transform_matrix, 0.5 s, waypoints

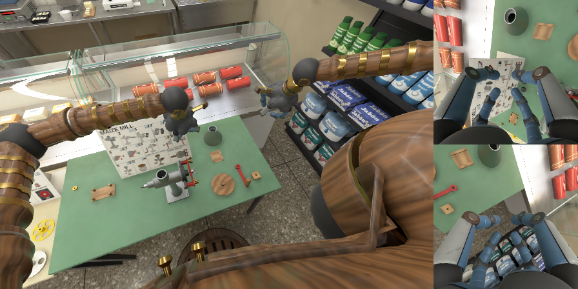R 573 -458 344, 40 -3 -92, 32 -93 17, 40, tips 0 -30 179, 30 0 179, 0 29 179, -29 0 178. L 627 -45 311, 41 -2 -91, -52 -82 -22, 43, tips 0 32 179, 32 0 178, 0 -32 178, -31 0 179. Base. Camera 105 -26 900, 53 -19 -83, -34 -94 0
right matrix: 0.859 0.318 0.401 0.573 0.359 -0.933 -0.030 -0.458 0.364 0.170 -0.916 0.344; gripper: 0.040; thumb: 0.000 -0.030 0.179; index: 0.030 0.000 0.179; middle: 0.000 0.029 0.179; ring: -0.029 0.000 0.178
left matrix: 0.745 -0.524 0.414 0.627 -0.567 -0.823 -0.022 -0.045 0.352 -0.218 -0.910 0.311; gripper: 0.043; thumb: 0.000 0.032 0.179; index: 0.032 0.000 0.178; middle: 0.000 -0.032 0.178; ring: -0.031 0.000 0.179
base: 0.000 0.000 0.000

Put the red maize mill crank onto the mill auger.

right matrix: 0.738 0.566 0.366 0.565 0.657 -0.726 -0.203 -0.520 0.150 0.391 -0.908 0.381; index: 0.029 0.000 0.179; middle: 0.000 0.030 0.179; ring: -0.029 0.001 0.178
left matrix: 0.700 -0.602 0.383 0.594 -0.595 -0.789 -0.152 -0.163 0.394 -0.122 -0.911 0.244; gripper: 0.044; index: 0.032 0.000 0.179; middle: 0.000 -0.032 0.179; ring: -0.032 0.000 0.179
